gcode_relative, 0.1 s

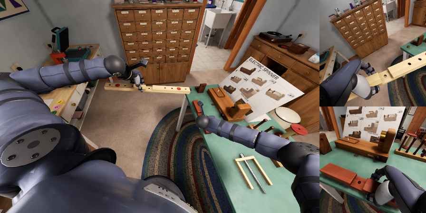R 616 -48 20, 37 27 -89, 59 -81 -1, 33, tips 16 21 124, 23 70 125, 7 70 125, -10 41 62, -21 39 54. L 480 341 266, 12 -23 -97, -87 -50 1, 29, tips 15 -24 124, 23 -68 125, 6 -68 125, -10 -43 56, -22 -42 51. Base. Head 28 50. Camera 119 36 654, 56 30 -77, 47 -88 0

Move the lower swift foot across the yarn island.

T1 G91 G1 X-8.9 Y-9.0 Z7.8 A-0.1 B0.0 C-2.1 S18.5
T2 G91 G1 X0.0 Y0.0 Z0.0 A0.0 B0.0 C0.0 S14.3
